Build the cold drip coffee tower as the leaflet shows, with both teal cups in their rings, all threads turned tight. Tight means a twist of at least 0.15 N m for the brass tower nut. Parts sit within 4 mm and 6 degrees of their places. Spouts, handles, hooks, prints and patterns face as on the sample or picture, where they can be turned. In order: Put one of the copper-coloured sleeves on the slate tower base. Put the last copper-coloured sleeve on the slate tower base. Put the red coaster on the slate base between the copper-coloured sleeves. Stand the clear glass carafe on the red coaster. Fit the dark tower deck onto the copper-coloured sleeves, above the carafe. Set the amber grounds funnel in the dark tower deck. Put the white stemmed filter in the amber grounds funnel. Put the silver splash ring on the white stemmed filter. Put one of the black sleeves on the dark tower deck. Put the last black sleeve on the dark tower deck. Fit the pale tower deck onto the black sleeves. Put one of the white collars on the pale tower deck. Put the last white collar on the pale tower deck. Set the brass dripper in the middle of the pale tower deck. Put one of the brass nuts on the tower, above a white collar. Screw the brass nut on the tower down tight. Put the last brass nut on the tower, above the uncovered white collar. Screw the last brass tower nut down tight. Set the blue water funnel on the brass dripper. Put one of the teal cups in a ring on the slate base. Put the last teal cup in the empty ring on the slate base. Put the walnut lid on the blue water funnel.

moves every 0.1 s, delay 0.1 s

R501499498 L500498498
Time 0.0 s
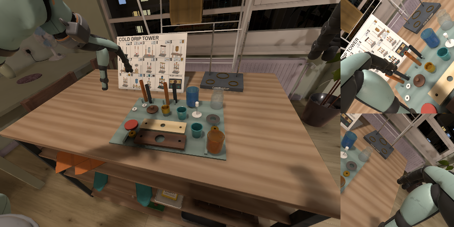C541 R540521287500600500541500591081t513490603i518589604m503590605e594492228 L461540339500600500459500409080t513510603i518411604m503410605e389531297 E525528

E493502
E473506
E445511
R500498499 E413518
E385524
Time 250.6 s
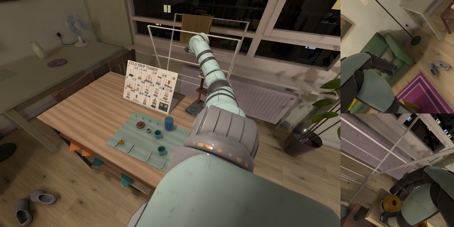C546 R552606442501600500573500569032t512517604i520561606m506562605e547580356 L359545216500600500589500454080t513510603i518411604m503410605e406531142 E437546

R500497499500450501500
R499497499500450501500
R500498500500450500500
R500497500501450500500
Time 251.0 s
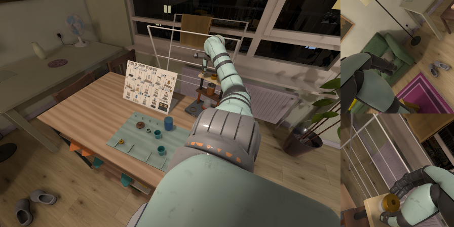C546 R552606442500600499506501600032t512517604i520561606m506562605e560581349 L359545217500600500589500454080t513510603i518411604m503410605e405531142 E437546

R500497500501450501500
R500497499501462501500
R500497499501482500500
R500498499500495500500
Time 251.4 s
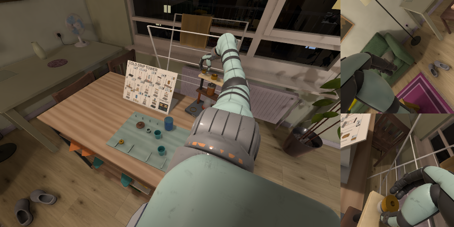C546 R552605442500600501447499585032t512517604i520561606m506562605e558575352 L359545217500600500589500454080t513510603i518411604m503410605e405531142 E437546

hold
Rt500505500i500494500m499495500
hold
Rt500502500i500493500m500495500
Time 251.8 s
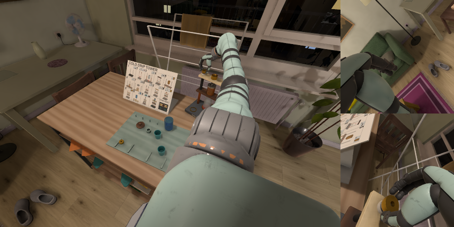C546 R552605442499600500445500584027t513519604i520558606m505559605e557574353 L359545217500600500589500454080t513510603i518411604m503410605e405531142 E437546

Rt500499500i500493500m500495500
Ri499498500m500495500
Rt500503500i499497499m500499500
Rt501509498i499496498m500499498
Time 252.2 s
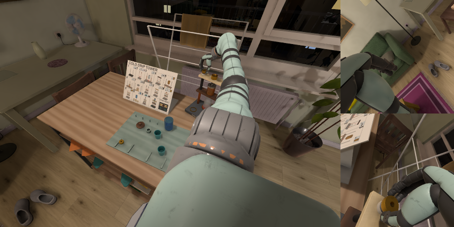C546 R552605442499600500445500584024t512518605i520554606m505555606e557574353 L359545217500600500589500454080t513510603i518411604m503410605e405531142 E437546

Rt501513497i499494498m500498498
R501498498500509500500t501510498i499495499
R501498498500526499500t501508498
R500498498500538499500
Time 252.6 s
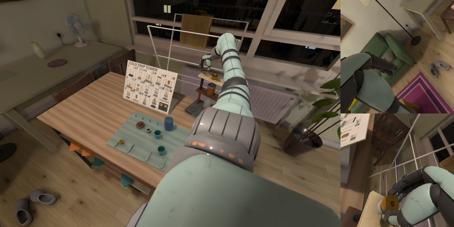C546 R552605442500600500455500589023t512520604i520555606m505555605e558575352 L359545217500600500589500454080t513510603i518411604m503410605e405531142 E437546

R500498498500541500500t501509498i499493498m500496499e507512491
R500498499501541501500t501510498
R500498499501541501500t502511498i499492498m500495499
R500498498500541500500
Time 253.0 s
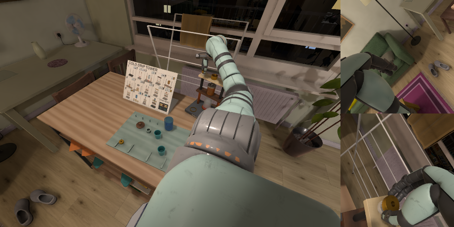C546 R552605442500600500515500599022t512520604i520554606m505555605e561580349 L359545217500600500589500454080t513510603i518411604m503410605e405531142 E437546

R500498498500542500500
R500498499500542500500m499495498
R500498499500541500500
R500498498500542500500
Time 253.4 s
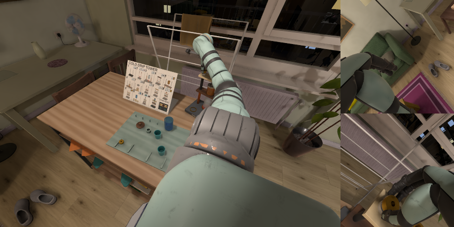C546 R552605442500600500570500571022t512521604i521554606m505555605e553580353 L359545217500600500589500454080t513510603i518411604m503410605e405531142 E437546

R500498498500542500500
R500498498500532500500t501505499i499496499m500498499
R499498498500515500500t499500500i500501500m501500500
Rt500499500m500501500
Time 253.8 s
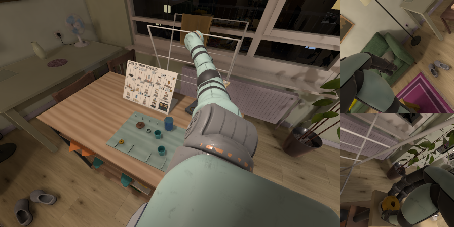C546 R552605442501600500596499527023t512520604i521554606m505556605e537573361 L359545217500600500589500454080t513510603i518411604m503410605e405531142 E437546

Rt501498500i500501500m500501500
R501498498500500501500t501498500i500502500m500502500
R500498498t500497500i500502500m500502500
Ri500504500m500503500
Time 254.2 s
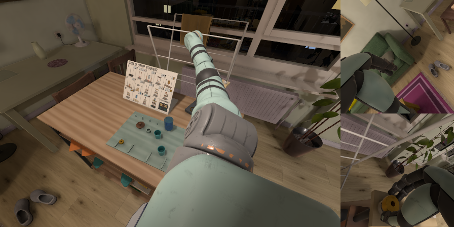C546 R552605442500600500597500526027t512518604i521557606m505558605e535572361 L359545216500600500589500454080t513510603i518411604m503410605e405531142 E437546

Rt500499500i499505499
hold
Ri499502500
R501498499500489500500t501501500
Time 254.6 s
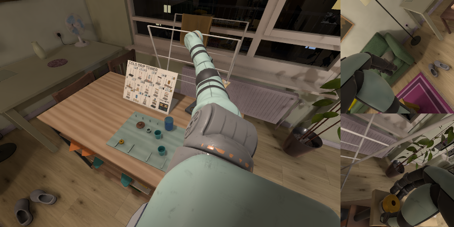C546 R552605442500600500596500526032t512517604i520561605m505561605e536572361 L359545217500600500589500454080t513510603i518411604m503410605e405531142 E437546

R501498499500469500500i500499500
R501498498500455500500
R502498497500450501500
R501498497500450501500
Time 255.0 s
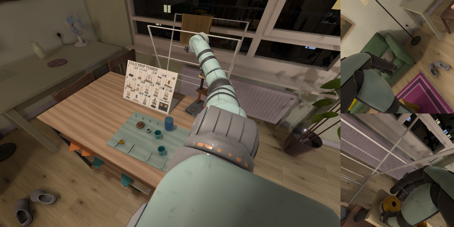C546 R552606442501600500572500569031t513518604i520561606m505561605e548579356 L359545216500600500589500454080t513510603i518411604m503410605e406531142 E437546

R500498498500450500500
R500498499500450500500
R500498500500451501500
R500498500500451501500
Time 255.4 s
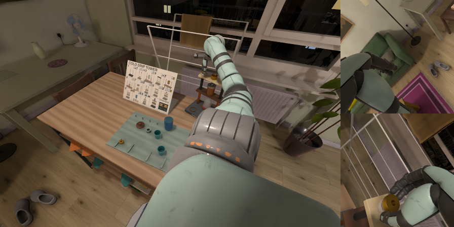C546 R552605442501600499514500599031t513518604i520561606m505561605e561580349 L359545217500600500589500454080t513510603i518411604m503410605e405531142 E437546

R500498499500450501500
R500497499501461500500
R500497499501482500500
hold
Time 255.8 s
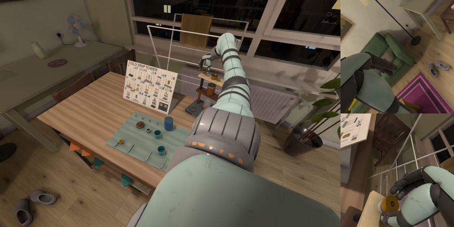C546 R552605442500600500448500586031t513518604i520561606m505561605e558574353 L359545217500600500589500454080t513510603i518411604m503410605e405531142 E437546

hold
R500498498501500500500t500505500i500494500m500495500
hold
R501498498500500500500t500505500i500494500m500494500
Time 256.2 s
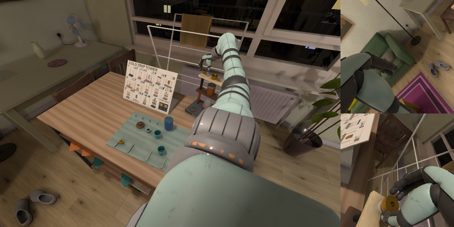C546 R552605442500600501445499584027t513519605i520558606m505558606e558574353 L359545217500600500589500454080t513510603i518411604m503410605e405531142 E437546

Rt500499500i500494500m500494500
R500498499t500502499i500498499m500498499
Rt500507499i499497499m500497498
Rt501512497i499496498m500496497
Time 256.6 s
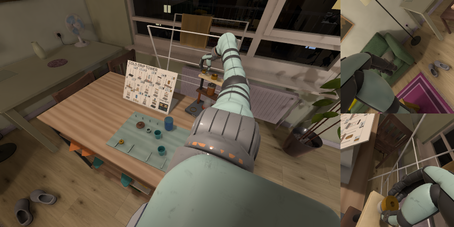C546 R552605442500600500445500584023t513519605i520555605m505555606e558574353 L359545217500600500589500454080t513510603i518411604m503410605e405531142 E437546

Rt501513497m500496498
Ri499495498m500495498
Ri499494499
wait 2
R500498499500517500500
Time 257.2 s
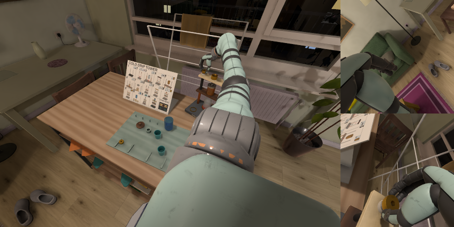C546 R552605442500600500445500584022t513521604i520555605m505556605e558574353 L359545217500600500589500454080t513510603i518411604m503410605e405531142 E437546

R500498499500535500500
R500498499500541500500
R500498499500541500500
R500498499500541500500e497503500
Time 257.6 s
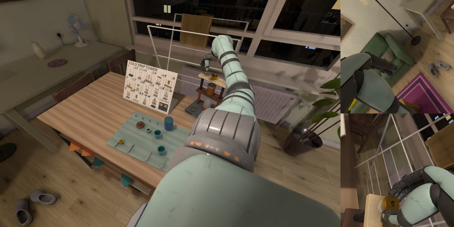C546 R552605442500600500484500599021t512521604i520555606m505556605e562578349 L359545217500600500589500454080t513510603i518411604m503410605e405531142 E437546

R500498499501541500500
R500498499501542500500
R500498498500542501500
R500498498500541501500
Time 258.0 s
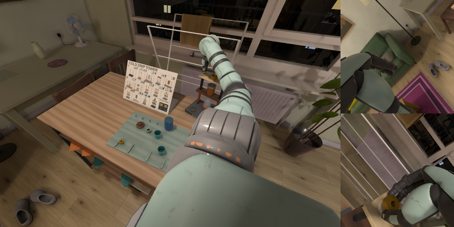C546 R552606442501600500545500590021t512521604i520555606m505556605e559579351 L359545217500600500589500454080t513510603i518411604m503410605e405531142 E437546

R500498499500541500500
R500498499500542500500
R500498498500539500500t502508498i499496499m500496499
R500498498500524500500t501503500i500499500m500499500
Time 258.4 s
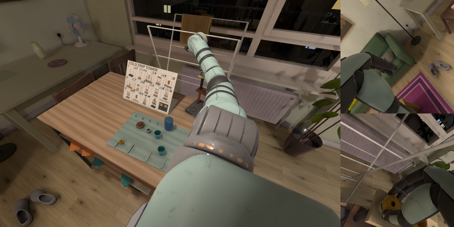C546 R552606442500600500589500546021t512522604i520555606m505556605e543576358 L359545217500600500589500454080t513510603i518411604m503410605e405531142 E437546

Rt500499500i500501500m500501500
Ri500501500
Rt500498500i500502500m500501500
R500498498t500498500i500502500m500502500
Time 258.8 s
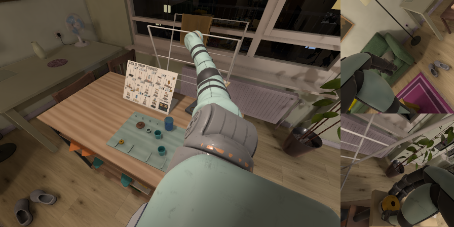C546 R552606442500600500596500526025t512520604i520556606m505558605e537571361 L359545216500600500589500454080t513510603i518411604m503410605e405531142 E437546

Rt500496500i500503500m500503500
Rt501498500i500503500
Ri500503500
hold
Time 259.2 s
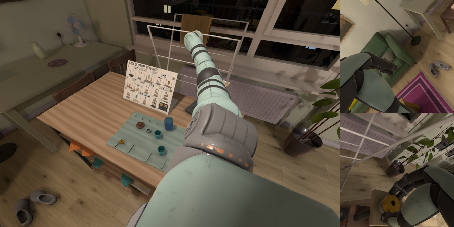C546 R552606442500600500596500526030t512517604i520559606m505560605e536571361 L359545217500600500589500454080t513510603i518411604m503410605e405531142 E437546

R501498498500497500500
R501498499500479500500
R501498499500461500500
R502498497500452500500
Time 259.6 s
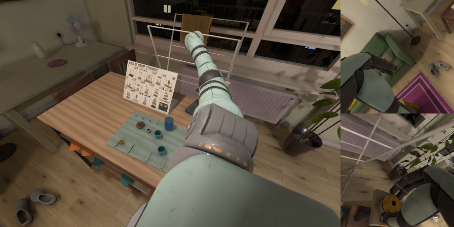C546 R552606442500600500592500539031t512517604i520561606m505561605e541574359 L359545216500600500589500454080t513510603i518411604m503410605e406531142 E437546

R502498497500450501500
R501498498500450501500
R499498498500450501500
R499498499500450500500
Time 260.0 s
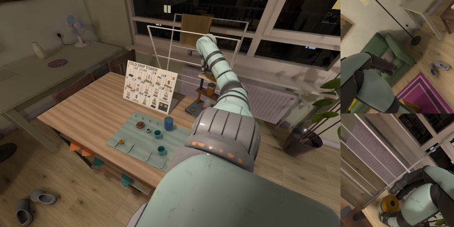C546 R552606442500600500542500591031t512517604i520561606m505561605e558579351 L359545217500600500589500454080t513510603i518411604m503410605e405531142 E437546

R500498500500450500500
R501498500500450501500
R500498499501454501500
R500498498501471501500
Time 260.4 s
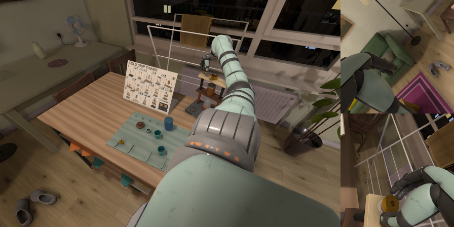C546 R552606442500600499468501595031t512517604i520561606m505561605e561577350 L359545217500600500589500454080t513510603i518411604m503410605e405531142 E437546

hold
hold
Rt500503500i500495499m500497500
Rt500505500i500493499m500495500
